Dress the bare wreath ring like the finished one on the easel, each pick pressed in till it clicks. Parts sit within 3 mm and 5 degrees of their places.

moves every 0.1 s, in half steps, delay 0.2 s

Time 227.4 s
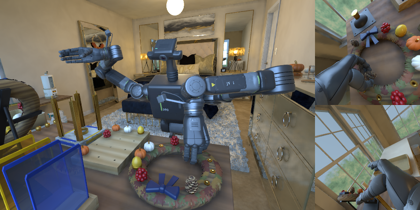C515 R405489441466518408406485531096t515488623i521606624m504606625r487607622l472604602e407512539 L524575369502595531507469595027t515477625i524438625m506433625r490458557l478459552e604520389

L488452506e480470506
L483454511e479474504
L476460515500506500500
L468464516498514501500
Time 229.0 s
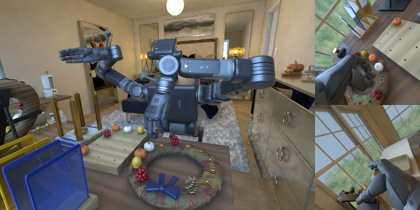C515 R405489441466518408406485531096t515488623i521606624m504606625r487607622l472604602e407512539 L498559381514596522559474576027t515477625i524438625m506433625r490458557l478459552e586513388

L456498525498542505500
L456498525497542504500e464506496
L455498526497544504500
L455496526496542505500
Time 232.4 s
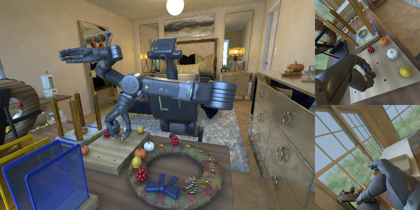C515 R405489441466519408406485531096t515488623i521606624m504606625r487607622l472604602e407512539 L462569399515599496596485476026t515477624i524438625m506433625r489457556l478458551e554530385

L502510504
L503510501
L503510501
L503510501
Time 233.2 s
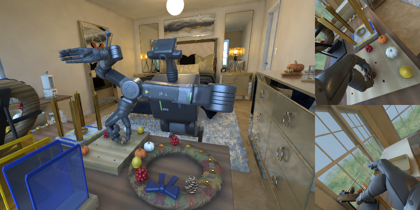C515 R405489441466519408406485531096t515488623i521606624m504606625r487607622l472604602e407512539 L462574399515599496596485476026t515477624i524438625m506433625r489457556l478458551e554532384

hold
L503498501t501490498i499505499
hold
hold
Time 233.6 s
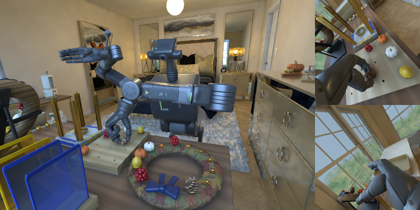C515 R405489441466518408406485531096t515488623i521606624m504606625r487607622l472604602e407512539 L462575399515599496596485476026t515477624i524438625m506433625r489457556l478458551e554532384

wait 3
Lt501492498
L501498502t500497500i500502500m500501500
Lt500501500i500499500m500499500
Lt500501500
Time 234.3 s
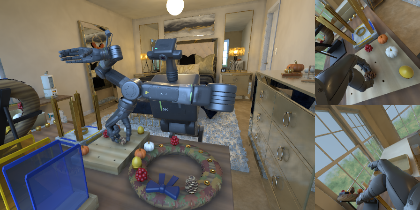C515 R405489441466519408406485531096t515488623i521606624m504606625r487607622l472604602e407512539 L462575399515599496596485476026t515477624i523438626m506433625r489457556l478458551e554532384

Lt500501500i500498500m500498500
Lt500502500i500497500m500497500
L503496501t500505500i500494500m500495500r500501501l500500501
Lt500510500i500485500m500490500r500502503l501502503
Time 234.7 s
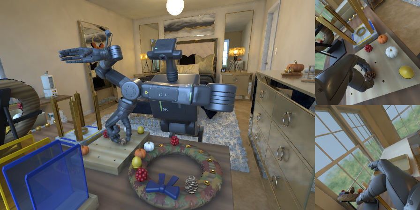C515 R405489441466519408406485531096t515488623i521606624m504606625r487607622l472604602e407512539 L462575399515599496596484476030t515479624i523437626m506432625r489457556l478458551e554532384

Lt500514500i500481500m500486500r501503505l501503504
Lt500510500r500501506l500501503
Lt500504500r500500504l500501502
Lr500500504l500500502
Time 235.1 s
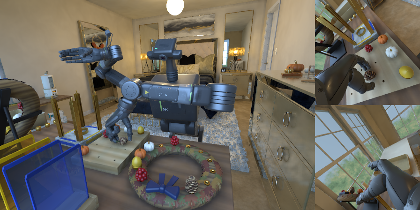C515 R405489441466518408406485531096t515488623i521606624m504606625r487607622l472604602e408512539 L462574399515599496596485476050t515487624i524423626m506422626r490459559l478460553e554532384

Lr500500502
Lr500500502l501500502
Lr500500502
Ll500500502
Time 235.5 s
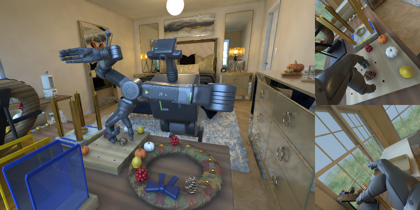C515 R405489441466518408406485531096t515488623i521606624m504606625r487607622l472604602e407512539 L462574399515599496596485476061t515492624i524415626m506415626r490459564l478460557e554532384

L503496501l500500502
hold
L503494501
L503484501
L503470501
L501446502
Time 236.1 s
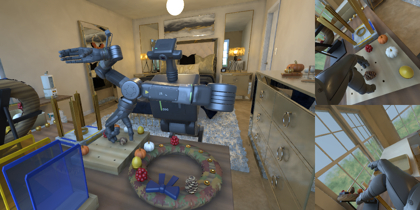C515 R405489441466519408406485531096t515488623i521606624m504606625r487607622l472604602e407512539 L462574399515599496596485476061t515491624i524415626m506415626r490460566l478461559e554532384

L505432502
L526442507
L549468513
L557488514e547490491
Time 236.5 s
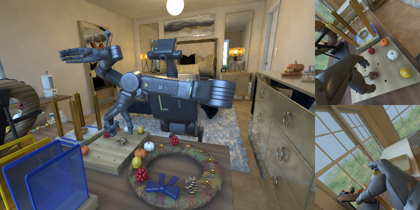C515 R405489441466518408406485531096t515488623i521606624m504606625r487607622l472604602e408512539 L462564399515599496596485476061t515491624i524415626m506415626r490460566l478461559e554527385

L546496510
L526498507
hold
hold
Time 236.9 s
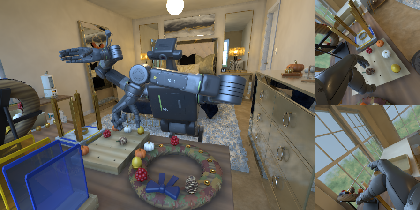C515 R405489441466518408406485531096t515488623i521606624m504606625r487607622l472604602e408512539 L470562401515599496596485476061t515491624i524415626m506415626r490460566l478461559e561525384

L503498501
hold
Lt500499500m500501500
L503496501t500494500i500502500m500503500r500500499
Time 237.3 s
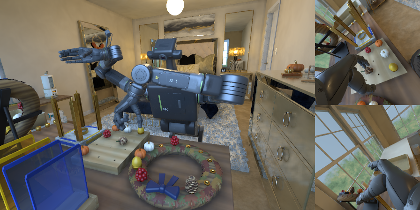C515 R405489441466519408406485531096t515488623i521606624m504606625r487607622l472604602e407512539 L472562401515599496596485476061t515491624i524415626m506415626r490460566l478461559e562525384

L501494502t500499500i500499500m500501500r500501500
Lt500495500i500502500m500503500r500500499
L501492502t500501500m500499500r500500501
L500492500
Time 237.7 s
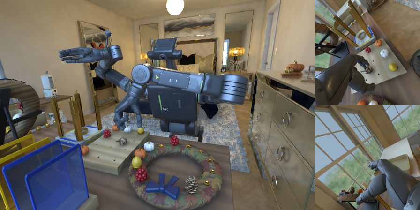C515 R405489441466519408406485531096t515488623i521606624m504606625r487607622l472604602e407512539 L472561401515599496596485476057t515488624i524416626m506417626r490460566l478461559e563525384

L500492500m500499500
L497492499
L496492500
L494492501498502501500
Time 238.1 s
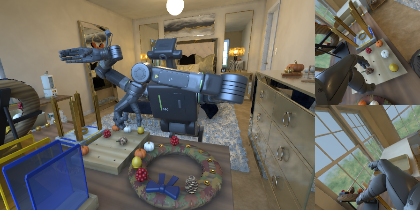C515 R405489441466518408406485531096t515488623i521606624m504606625r487607622l472604602e407512539 L471561401515599496596484476057t515489624i523417626m506417626r490460566l478461559e562525384

L495494503493502504500
L495494503484504508500
L493496504477504512500
L493498504472506515500
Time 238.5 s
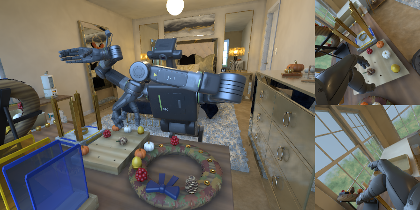C515 R405489441466519408406485531096t515488623i521606624m504606625r487607622l472604602e407512539 L470560401514599493596485475057t515489624i523417626m506417626r490460566l478461559e561524385

L491498505470506516500
L491498505466508517500e507480505
L492500506464508517500
L494504505462508517500
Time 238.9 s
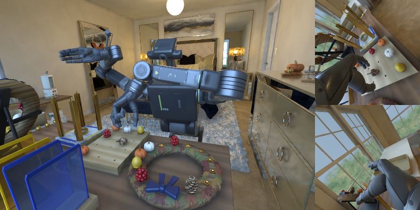C515 R405489441466518408406485531096t515488623i521606624m504606625r487607622l472604602e407512539 L467559401504597475596489474057t515489624i523417626m506417626r490460566l478461559e562522385

L495504507463508519500
L494508505461508520500
L496508506461510520500
L498510505463510519500
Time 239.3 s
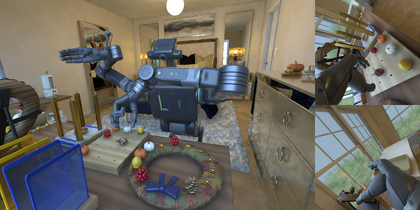C515 R405489441466518408406485531096t515488623i521606624m504606625r487607622l472604602e407512539 L465560401491587452595494471057t515489624i523417626m506417626r490460566l478461559e564519386

L500510504464508518500
L502512504464506518500e496504500
L502512504465506516500e493506499
L502510504469508514500
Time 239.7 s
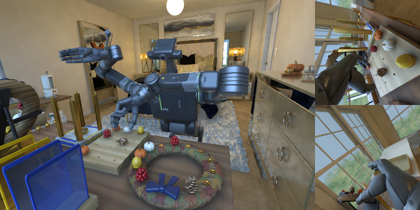C515 R405489441466519408406485531096t515488623i521606624m504606625r487607622l472604602e407512539 L464562401477568431594498466057t515489624i523417626m506417626r490460566l478461559e564519386

L502508504473506514500
L503508501480504510500
L503504501486504507500
L503504501
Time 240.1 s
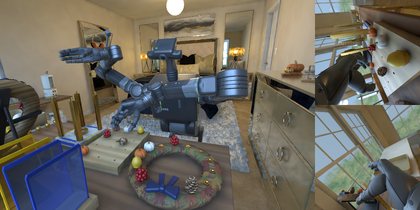C515 R405489441466518408406485531096t515488623i521606624m504606625r487607622l472604602e407512539 L463563401469554422593500463057t515489624i523417626m506417626r490460566l478461559e564521385

hold
L503502501
hold
hold
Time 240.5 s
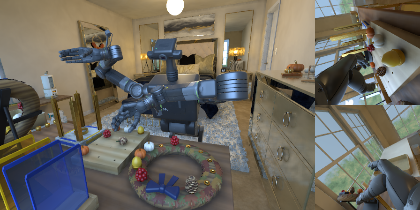C515 R405489441466519408406485531096t515488623i521606624m504606625r487607622l472604602e407512539 L463564401467550420592500462057t515489624i523417626m506417626r490460566l478461559e563523384

hold
L498514496506504508500t500498500i500502500m500503500
L496528493514510515500t500495500i500504500m500505500
L499540489517510516500i500504500m500505500
L500534491514510513500t500495500i500505500m500506500
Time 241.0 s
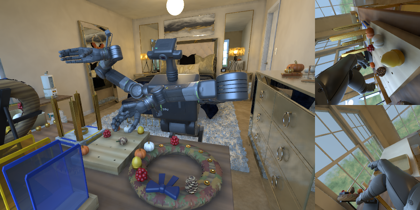C515 R405489441466518408406485531096t515488623i521606624m504606625r487607622l472604602e407512539 L463565401465550421592501461056t515489624i523418626m506417626r490460566l478461559e564525384

L500530496t500496500i500505500m500505500
L500524500503502505500t500496500i500506500m500506500
L501518502501500502500t500496500i500506500m500506500
L503514501t500496500i500507500m500506500
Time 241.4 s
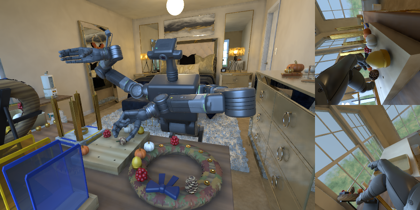C515 R405489441466519408406485531096t515488623i521606624m504606625r487607622l472604602e407512539 L462572399456554428589513456044t515483624i523423626m506424626r490460566l478461559e569536381

Lt500496500i500507500m500506500
Lt500495500i500507500m500506500
Lt500495500i500507500m500506500
Lt500501500i500507500m500500499
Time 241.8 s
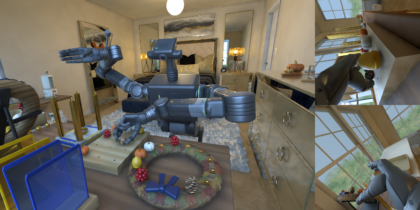C515 R405489441466519408406485531096t515488623i521606624m504606625r487607622l472604602e407512539 L462576399456554428589514456033t515479625i523431626m506431626r490460566l478461559e569540380

Lt500496499i500503499m500503499r500500499
Lt501491498i499503498m500504498r500500498l500500499
Lt501485497i499504498m500506498r500500497l501500497
Li499505498r500500497
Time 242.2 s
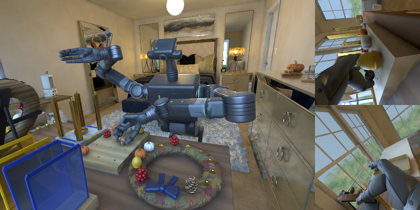C515 R405489441466519408406485531096t515488623i521606624m504606625r487607622l472604602e407512539 L462576399456554428589514456030t515480625i524437626m506433625r490460566l478461559e569540381

Li499506498m500506498r500500497
Lr500500497l501500498
L501496502m499507498r500500497l500500498
L501494502r500500497l500500498
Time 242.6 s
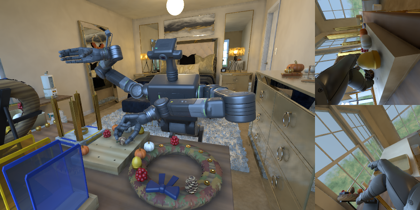C515 R405489441466519408406485531096t515488623i521606624m504606625r487607622l472604602e407512539 L462576399456554428589514456027t515477624i524436625m507434625r490460563l479460556e570540381

L503490501r500500497l500500498
L503490501
L503490501r500499497l500499498e500486500
L503488501
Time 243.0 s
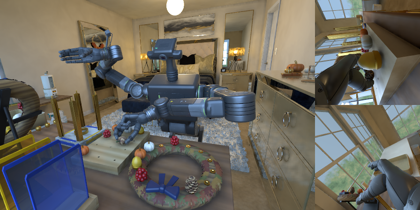C515 R405489441466519408406485531096t515488623i521606624m504606625r487607622l472604602e407512539 L462575399456554428589514456027t515477624i523436625m506434626r490460559l479460554e570539381

L503488501
L503486501
L503486501r499499499l500499499
L501484502
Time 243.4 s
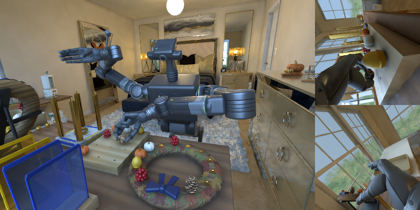C515 R405489441466519408406485531096t515488623i521606624m504606625r487607622l472604602e407512539 L462573399456554428589514456027t515477624i523436625m506434626r490459557l479459552e570537381

L501484502
L503482501r500498499
L503480501
L503478501
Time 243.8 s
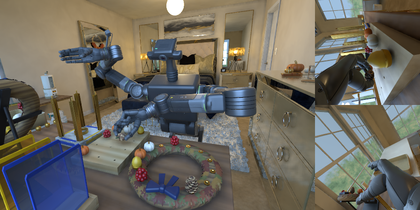C515 R405489441466518408406485531096t515488623i521606624m504606625r487607622l472604602e407512539 L462571400456554428589514456027t515477624i523436625m506434626r490458556l478458551e570535381

L503478501
L503478501
L504478500
L506476499
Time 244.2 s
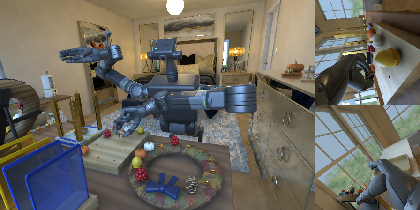C515 R405489441466518408406485531096t515488623i521606624m504606625r487607622l472604602e407512539 L462567400456554428589514456027t515477624i523436625m506434626r490457556l478458551e570532381

L509474500
L511474499503500501500
L514476497505498502500
L516478496511494503500e519488502
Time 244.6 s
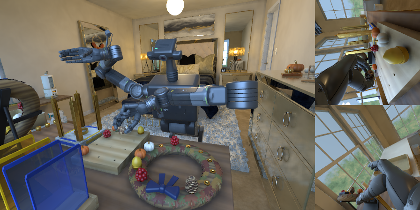C515 R405489441466519408406485531096t515488623i521606624m504606625r487607622l472604602e407512539 L462563399456554428589514456027t515477624i523436625m506434626r490457556l478458551e571529382

L519480497516492505500e520488503
L521480496521490505500e523492502
L522482495525488505500
L524486494526486507500
